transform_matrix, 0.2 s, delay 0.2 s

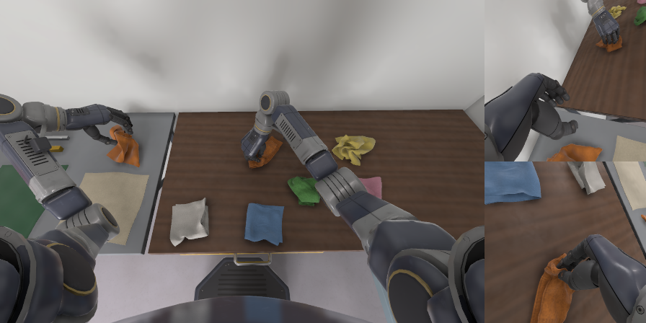R 520 -62 845, 16 -25 -96, -52 80 -29, 0, tips 13 42 124, 22 53 127, 4 55 125, -12 47 122, -28 49 109. L 495 372 1002, 15 -19 -97, -61 75 -25, 40, tips 15 -19 125, 21 -74 126, 4 -75 125, -12 -75 122, -28 -77 109. Base. Head 0 57. Camera 104 1 1470, 54 0 -84, 0 -100 0
right matrix: -0.838 -0.522 0.159 0.520 -0.546 0.800 -0.248 -0.062 0.003 -0.295 -0.956 0.845; gripper: 0.000; thumb: 0.013 0.042 0.124; index: 0.022 0.053 0.127; middle: 0.004 0.055 0.125; ring: -0.012 0.047 0.122; little: -0.028 0.049 0.109
left matrix: -0.779 -0.609 0.150 0.495 -0.627 0.754 -0.194 0.372 0.005 -0.245 -0.969 1.002; gripper: 0.040; thumb: 0.015 -0.019 0.125; index: 0.021 -0.074 0.126; middle: 0.004 -0.075 0.125; ring: -0.012 -0.075 0.122; little: -0.028 -0.077 0.109
base: 0.000 0.000 0.000
head: -0.001 1.001

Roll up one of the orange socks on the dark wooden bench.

right matrix: -0.838 -0.479 0.261 0.520 -0.545 0.732 -0.408 -0.061 0.004 -0.484 -0.875 0.853; thumb: 0.020 0.080 0.102; index: 0.018 0.027 0.114; middle: 0.004 0.043 0.119; ring: -0.012 0.048 0.121
left gripper: 0.039; ring: -0.012 -0.076 0.122; little: -0.028 -0.078 0.109
